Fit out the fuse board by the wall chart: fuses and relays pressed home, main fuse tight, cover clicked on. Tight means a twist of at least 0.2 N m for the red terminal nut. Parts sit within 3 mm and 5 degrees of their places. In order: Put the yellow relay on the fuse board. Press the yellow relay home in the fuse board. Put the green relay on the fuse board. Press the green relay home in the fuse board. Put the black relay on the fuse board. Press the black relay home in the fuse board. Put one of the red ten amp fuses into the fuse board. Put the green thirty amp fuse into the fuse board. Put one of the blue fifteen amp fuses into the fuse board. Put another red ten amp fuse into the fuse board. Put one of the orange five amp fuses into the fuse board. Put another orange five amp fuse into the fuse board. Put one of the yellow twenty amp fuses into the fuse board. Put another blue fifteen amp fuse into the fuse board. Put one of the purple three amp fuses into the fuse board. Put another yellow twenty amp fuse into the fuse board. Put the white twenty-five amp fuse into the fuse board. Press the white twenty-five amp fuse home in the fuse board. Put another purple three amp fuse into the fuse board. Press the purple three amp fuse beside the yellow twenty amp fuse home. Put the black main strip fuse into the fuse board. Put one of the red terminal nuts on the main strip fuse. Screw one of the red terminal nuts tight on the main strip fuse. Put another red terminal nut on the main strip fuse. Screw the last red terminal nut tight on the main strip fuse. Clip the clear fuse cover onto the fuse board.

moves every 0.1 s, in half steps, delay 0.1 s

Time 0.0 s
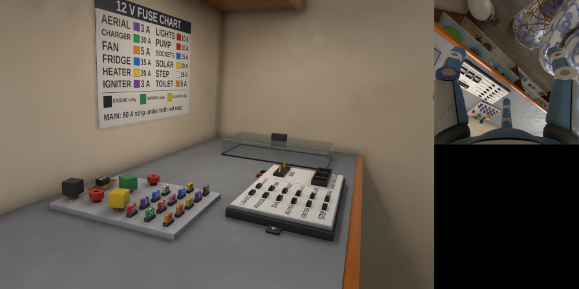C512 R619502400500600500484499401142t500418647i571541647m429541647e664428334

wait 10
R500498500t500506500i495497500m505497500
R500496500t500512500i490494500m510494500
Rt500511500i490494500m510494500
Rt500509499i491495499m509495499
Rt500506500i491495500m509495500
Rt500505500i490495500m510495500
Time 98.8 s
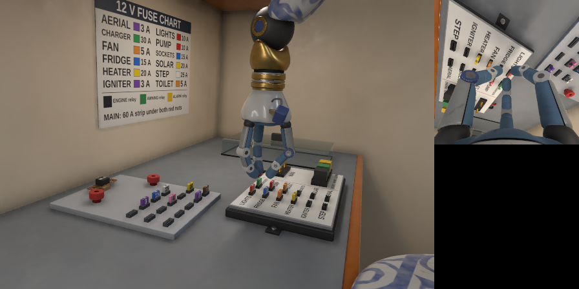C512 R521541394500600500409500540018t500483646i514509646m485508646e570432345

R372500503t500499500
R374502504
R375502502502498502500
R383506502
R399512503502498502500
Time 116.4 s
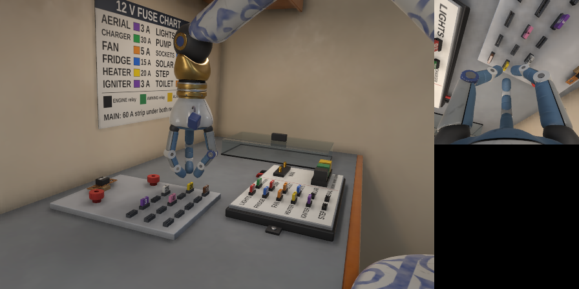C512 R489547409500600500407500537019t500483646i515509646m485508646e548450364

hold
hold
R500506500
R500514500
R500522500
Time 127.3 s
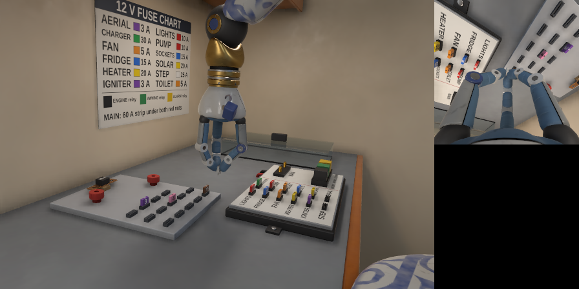C512 R507540397499600501408499538000t500491645i505505644m495505644e562437352

R624500473
R624500473
R620502474498502498500
R605508477
R586518481498502498500
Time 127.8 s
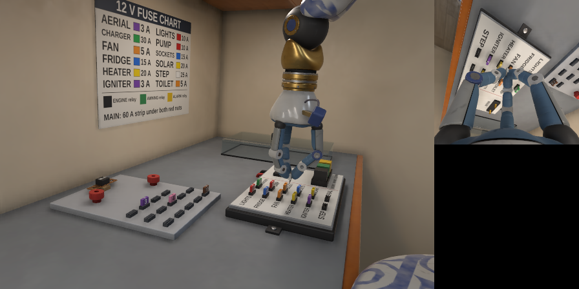C512 R540540391499600501409499541000t500491645i505505644m495505644e578429337

R555526489
R525530497
R508520500
hold
hold
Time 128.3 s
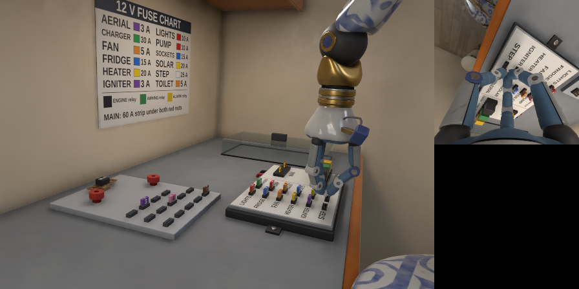C512 R553546388500600500409500541000t500491645i505505644m495505644e581428335

hold
R498508498
R499516496
R498518498
R500516498
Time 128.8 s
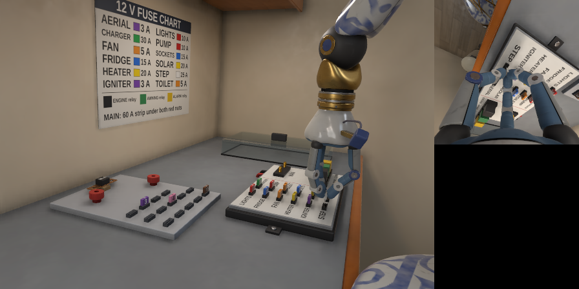C512 R553548388500600500409500541000t500491645i505505644m495505644e580428336

R500516500
R500516498
R500520498
R498524498
R498524498
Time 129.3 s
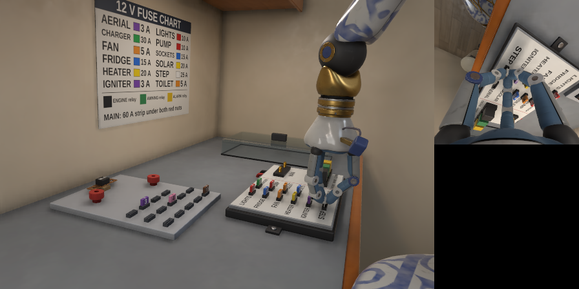C512 R553550388500600501409500541000t500491644i504505644m495506644e579428338

hold
hold
R498518498t500529478
R498520498
R498522498
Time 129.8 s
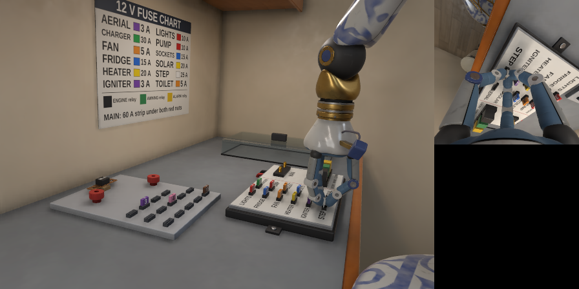C512 R553551388500600501409500541000t500492644i504506644m495505644e579429339

hold
Rm534478464
hold
hold
Ri467478465
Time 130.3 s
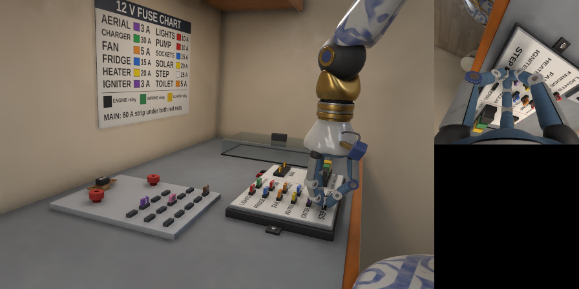C512 R553552388500600501409500541000t500491644i504505643m495504643e579429339

hold
R499524496
R499526496
R501528496
hold
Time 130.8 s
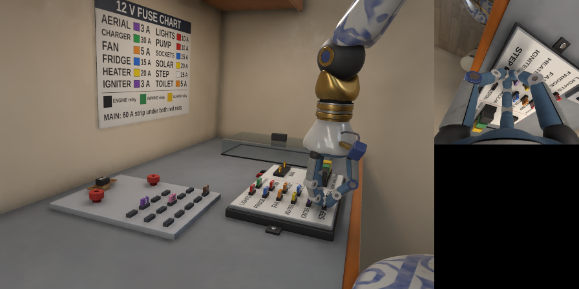C512 R552552388500600501409500541000t500491644i504505643m495504643e579429340

hold
R501532496
R501534496
hold
R501536496
hold
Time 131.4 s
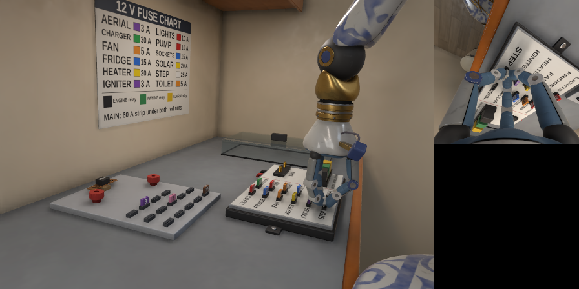C512 R552552388500600502409500541000t500491644i504505643m495504643e579429340

hold
R501524496
R501512496
R501500496
R503488497
R504480499i467478464
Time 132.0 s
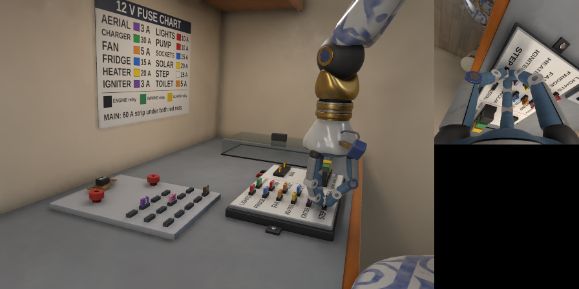C512 R552551388501600500409500541000t500491644i504506644m495505644e579429339

R504474501i467477463m534478463
hold
R504484501
Rt500525481
hold
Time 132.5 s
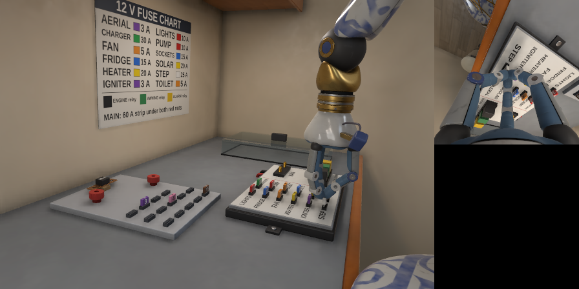C512 R553548388500600500409500541000t500496642i504506644m495505644e580428337

Ri467478463
R502496498t500516488i475482475m526482475
Rt500500499i493493493m507493493
R502496498t500488504i509502501m492502501
Rt500487505i510503502m491504502
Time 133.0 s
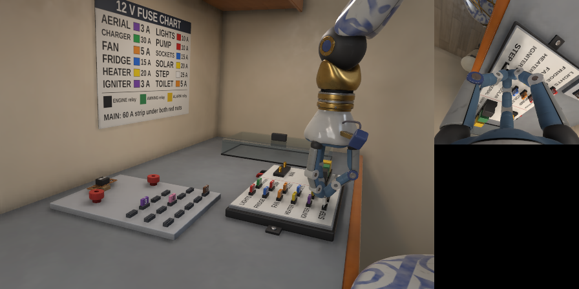C512 R553547388500600500409500541000t500494642i505506644m494504644e580428336

Rt500490504i509503503
Ri506502502m495503502
hold
Ri501500500
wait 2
R500502500498500502500
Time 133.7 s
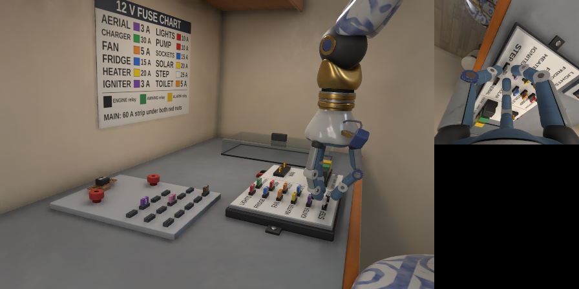C512 R553547388500600500409500541019t500483647i515509647m485509647e580428336

R500502502493502505500
R499502504491502506500
R499502504491500506500
R502504502489502504500
R502504502489502504500
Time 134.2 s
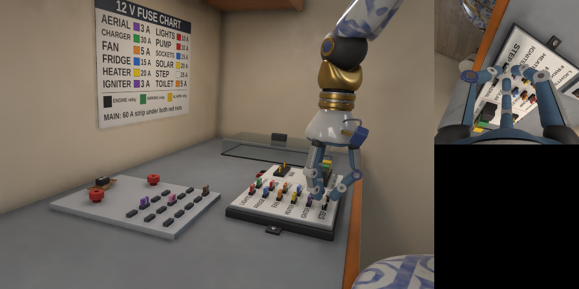C512 R553548388496600494409499542019t500483647i515509647m485509647e580429339

R499504504491502506500
R500504502491502506500
R500508500
R500512500496500501500
hold
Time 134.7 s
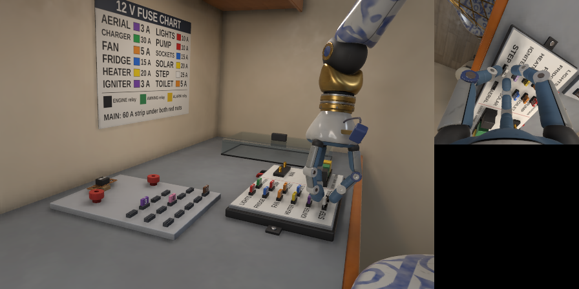C512 R552549389492599486410499544019t500483647i515509647m485509647e579430344

hold
hold
Rt500505500i495498500m504498500
hold
Rt500505500i495497500m505497500
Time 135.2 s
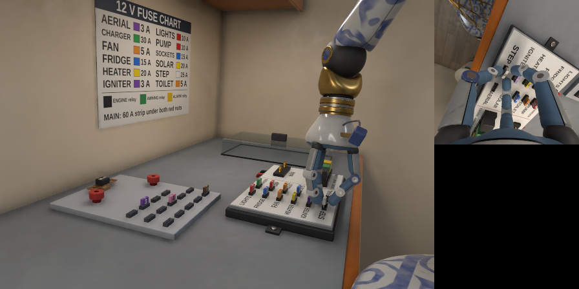C512 R552550389492599485410500543015t500485647i513508647m486508647e579430345

Rt500505500i495497500m505497500
Rt500501500i495497500m505497500
Rt500502499i498498499m502499499
Rt500506497i494495496m506496496
Rt500511495i490493493m510493493
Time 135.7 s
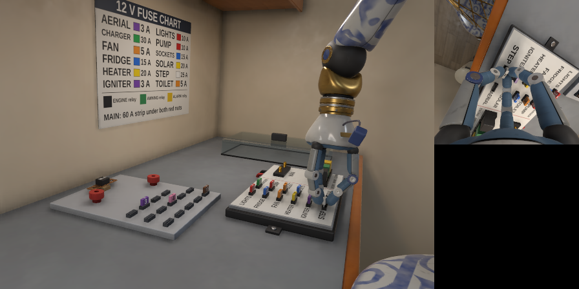C512 R552550389492599485410500543006t500487647i509506647m491506647e579430345

Rt500513494i488491492m511491492
Rt500512494i490492493
Ri489492492m511492492
hold
hold
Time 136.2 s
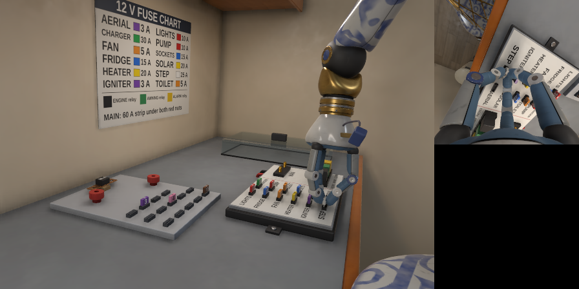C512 R552550389492599485410500543002t500489647i506505645m494505645e579430345

hold
hold
hold
R500498500
R502494500
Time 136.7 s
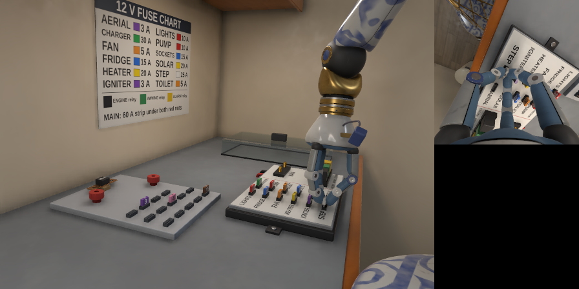C512 R552550389492599485410500543002t500489647i506505645m494505645e579430345

R502490500
R502486502
R502486502
hold
Ri490493494m509493494
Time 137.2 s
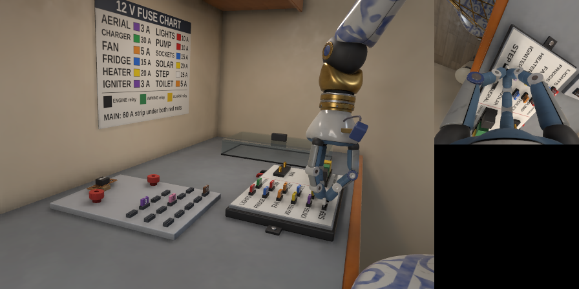C512 R553548389492599485410499543000t500492645i506504645m494504645e579430344

Rt500507496
Ri489493493m510493493
R502498498500498500500t500506497i491494494m509494495
R502492498500496500500t500500499i498498498m502498498
R502492498502488502500t500493501i505502501m495502501
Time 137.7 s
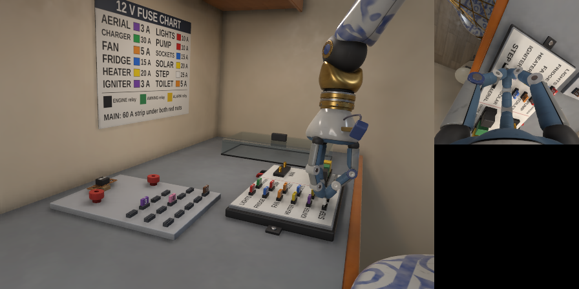C512 R553547389492599485410499543000t500493645i506504645m494504645e580430344

R501494496501474504500t500492502i508504502m492504502
R501498496503462507500
R501498494502454509500
R501498494502454509500i502501500
R501500496503460507500t500499500
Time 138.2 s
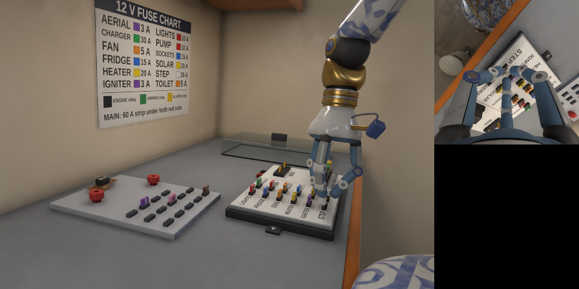C512 R553546388491598484401493513015t500485647i513508647m486508647e581429342

R501504496501472504500
R499512496
R498514498500496500500
hold
hold
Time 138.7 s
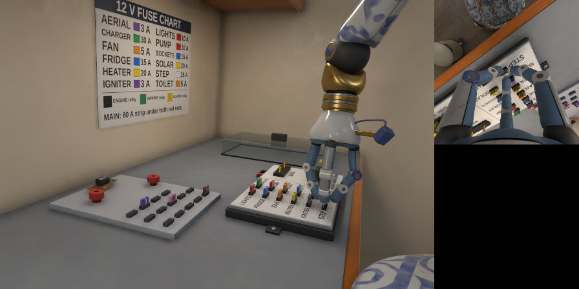C512 R553548387491598484401491496016t500484647i514508647m486508647e581430343

hold
R498506500
R498510500t500503500i498499500m503499500
R498508500t500506500i496498500m505498500
Rm504498500
Rt500506500i496497500m504497500
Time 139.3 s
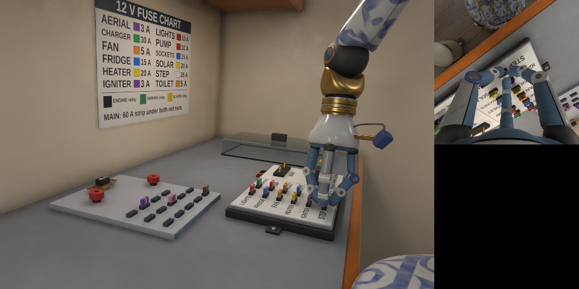C512 R553550387491598484401491496009t500488647i512507647m489506647e580430345

Ri496497500m505497500
Rt500501499i496497500m503498500
Rt500508495i492495495m509494494
Rt500522487i476486481m525485480
Rt500532476i465480464m536479463
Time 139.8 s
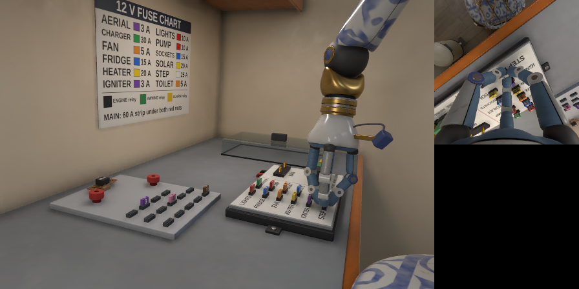C512 R553550387491598484401491496003t500491647i508504647m492505647e580430345

Rt500534473i463479459m538477458
Ri464479461
Rt500531475m536475459
Rm535474460
Ri465479462m534474460
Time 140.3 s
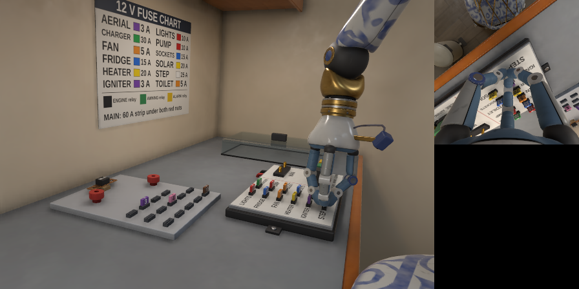C512 R553550387492598483400491496000t500493645i506504645m496507645e580430345

hold
R501496506
R503494507i465480463m533473461
R502494509
R504492511m532472460
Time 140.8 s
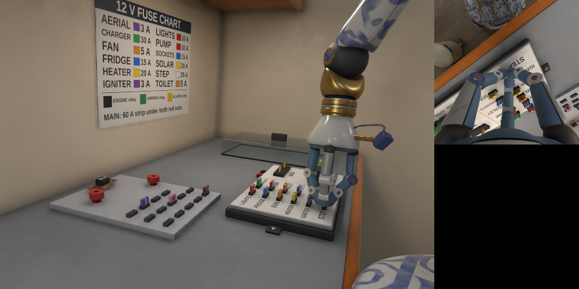C512 R553550387492598483400491496000t500493645i506504645m496507645e580430345

hold
hold
hold
Rm531471460
hold
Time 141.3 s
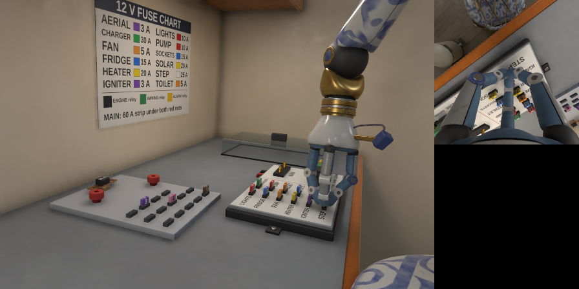C512 R553550387492598483400491496000t500493645i506504645m496507645e580430345

R504492511
R505490513
hold
R505488515t500532475i464479461m534475460
R507486516
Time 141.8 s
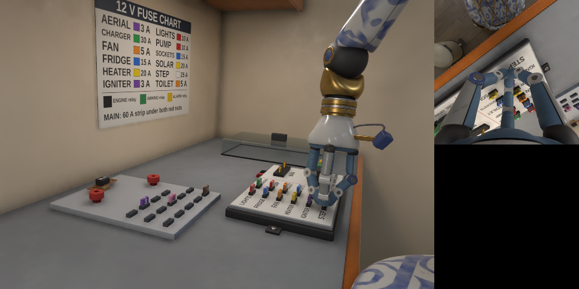C512 R553550387492598483400491496000t500493645i506504645m496507645e580430345

R507486516
hold
hold
R505484515
R505482515
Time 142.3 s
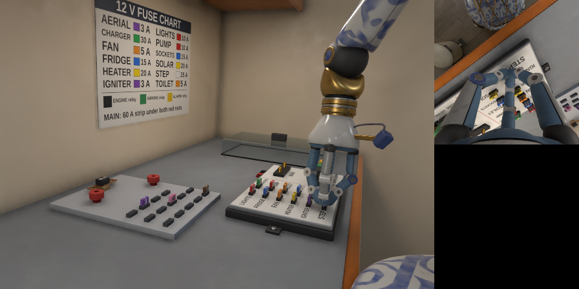C512 R553550387492598483400491496000t500494645i506505645m498509645e580430345

R505480515
hold
R506478518
hold
R504478517
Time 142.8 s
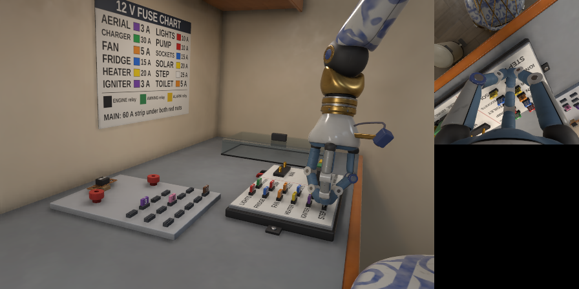C512 R553549387492598482400491496000t500495645i507504646m499510645e580430345

hold
Ri462484462m524474468
Rt500520484i464492470m514479480
Rt500514488i472500478m508477484
Rt500514488i471500477m508476484
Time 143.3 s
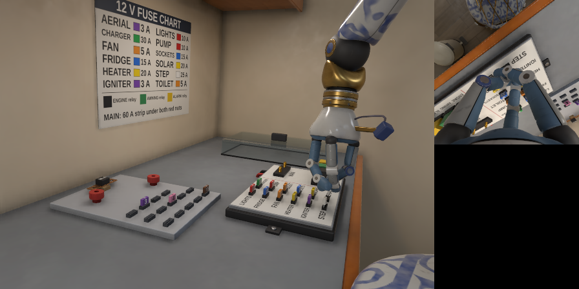C512 R554547389491598484401491496017t500511636i501484637m520508631e581430344

Rt500490508i493514504m484489511
Rt500484510i501519508m476494515
Rt500484510i500518507m476494514
hold
Ri495514502
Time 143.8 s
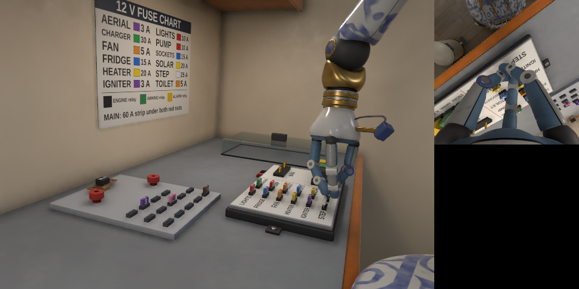C512 R554547389491598484401491496005t500502644i510489645m513506639e581430344

hold
hold
Ri494512501m484497507
Rm484497507
Rt500495502i494511501m484497507
Rm484497507
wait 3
Rm484498507
hold
Ri494510501
R500498500i496508501m485500507
R500488500500502500500t500492502i499510501m482502507
R500480500502506498500t500485502i506513501m475506507
R499482496505518495500t500479502i510515501m473508506
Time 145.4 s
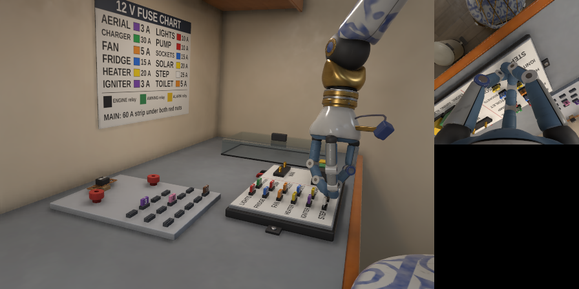C512 R553546389491598484400491497002t500498645i512492647m508507640e581430343

R495488493510532492500t500484501i509511500m480507503
R494490491515546489500t500491500i506509500m488502501
R494490491515552485500m494500500
R495494493513544488500i500504500m498499500
R497496495509530494500
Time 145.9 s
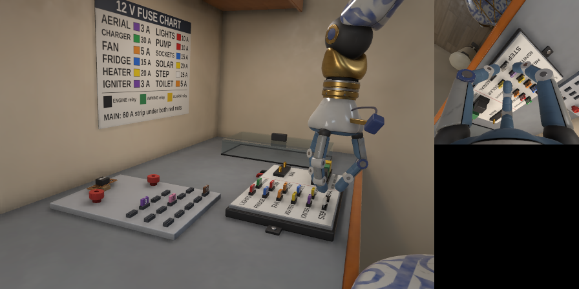C512 R553543387497600496404498528030t500478647i521509647m480513646e582428334

R499498496505516497500m500499500
hold
Ri499501499m501499500
hold
Rt500499500
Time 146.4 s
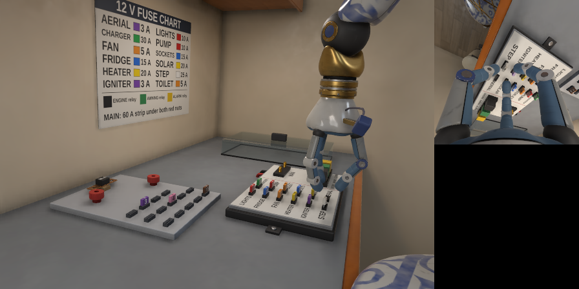C512 R552542387500600500409500541030t500477647i520511646m480512646e582427332

Rt500491503i507504503m493504503
Rt500472506i524514506m476514506
Rt500457503i540523503m460523503
Rt500452497i543525497m458524497
Rt500467494i530517494m470517494
Rt500483495
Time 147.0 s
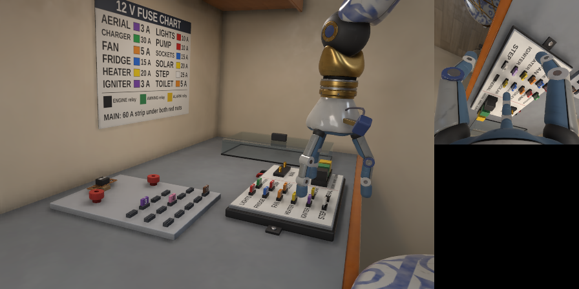C512 R552542387500600500409500541126t500428650i561536650m439535650e582427332

Rt500494498
hold
Rt500499500
Rt500506500i498499500m503499500
Rt500513500i493496500m508496500
Rt500512500i490494500m511494500
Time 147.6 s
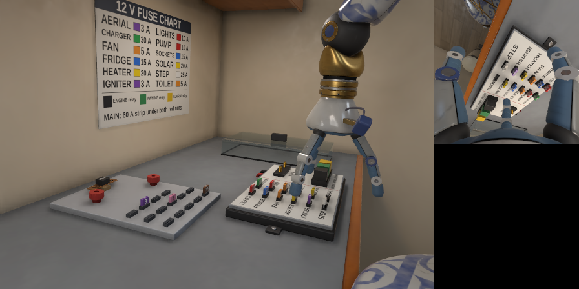C512 R552542387500600500409500541142t500419647i570540647m430540647e582427332

Rt500510500i490494500m510494500
Rt500506500i491495500m510494500
Rt500505500i490495500m510494500
Rt500505500i490494500m510494500
Rt500506500i491494500m510494500
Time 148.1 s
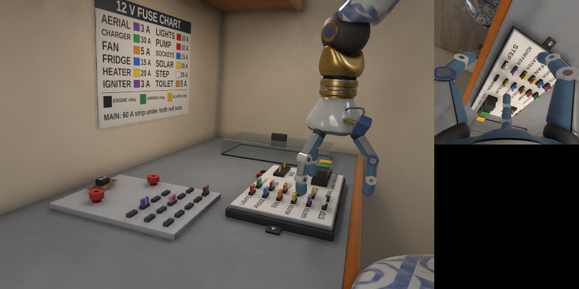C512 R552542387500600500409500541112t500435647i555532647m446531647e582427332

Rt500507500i490494500m510494500
Rt500508500i490494500m510494500
Rt500508499i490494497m510494495
Rt500509499i490494492m510494491
Rt500509500i490494489m510494488
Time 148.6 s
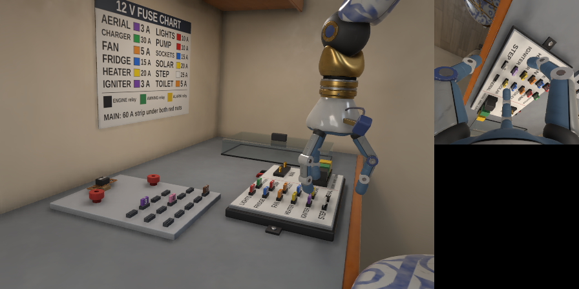C512 R552542387500600500409500541081t500445647i540523646m461522646e582427332

Rt500510498i489494489m510494490
Rt500511493i490494493m510494494
Rt500512489i490495496m509495497
Rt500512489i492495499m509495500
Rt500511493i495497500m504497500
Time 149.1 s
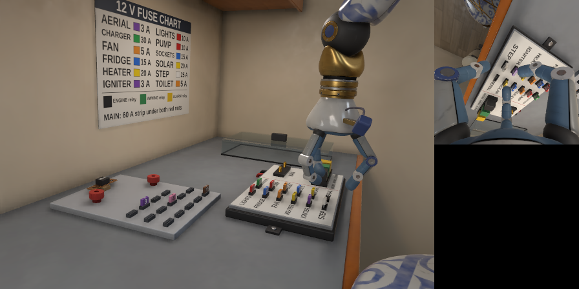C512 R552542387500600500409500541045t500462640i524514633m477513633e582427332

Rt500508497i495497500m504497500
Rt500506499i496498500m503498500
Rt500505500
Rt500504500
Rt500504500
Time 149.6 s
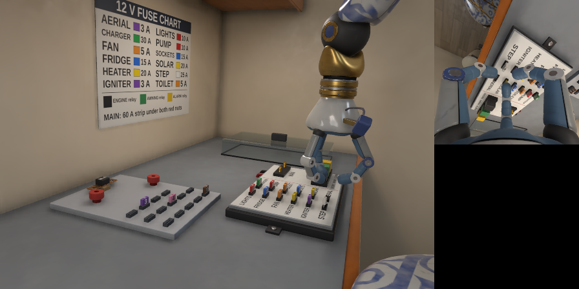C512 R552542387500600500409500541026t500475633i516509633m483509633e582427332

Rt500504498i495497497m506497497
Rt500502500i499500500m501500500
Rt500502499i498499499m502499499
Rt500502501i502501501m498502501
hold
hold
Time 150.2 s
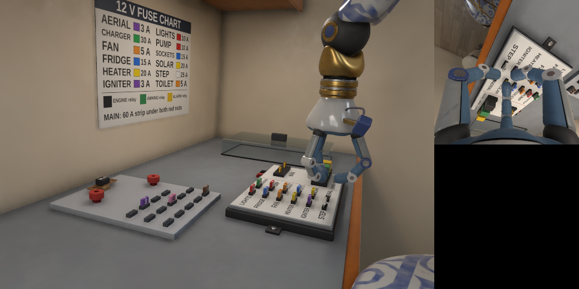C512 R552542387500600500409500541018t500481632i514508632m486508632e582427332

R500504500m499500500
R500510500
R502512500
R502512500
R500512500
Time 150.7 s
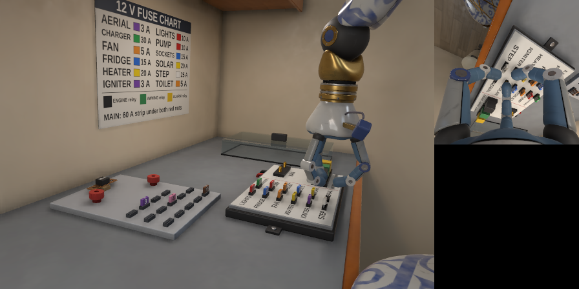C512 R553544387500600500409500541019t500482633i515509632m485509632e582427333

R500512500
R500512498
R502510498
R500506500
hold
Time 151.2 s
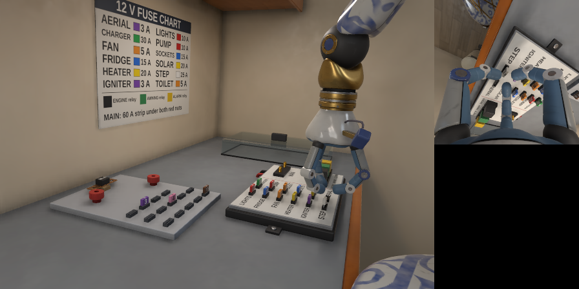C512 R553547387500600500409500541019t500482633i515509632m485509632e581428335

hold
hold
R498508500t500501499i499500500
R494514499
R494516499t500501500
R498516500
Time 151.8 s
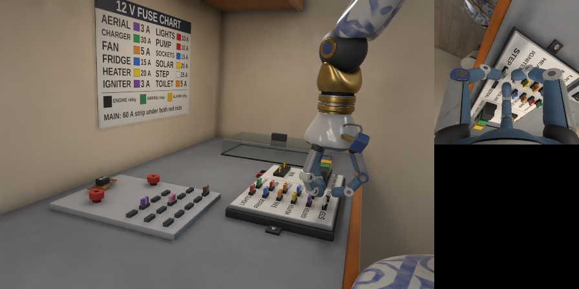C512 R552549387500600500409500541019t500482632i515509632m485509632e580428337

R500516500
R500514500
R500514500
R500512500
R500508500
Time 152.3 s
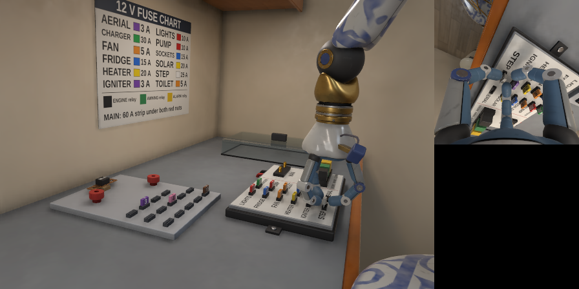C512 R552553387500600500409500541018t500483633i514509632m485509632e579429340

hold
hold
Rt500503500i498499500m502499500
Rt500505500i496497500m504498500
Rt500505500
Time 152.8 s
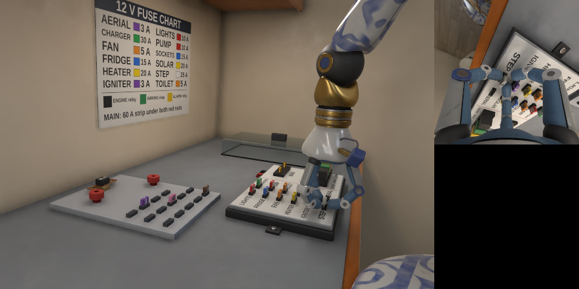C512 R552554387500600500409500541016t500484633i514508632m486508632e578429341

Rt500505500i496497500m504498500
Rt500505500i496498500m504498500
Rt500499499i496498500m504497500
Ri496498500m499500500
Ri496498500
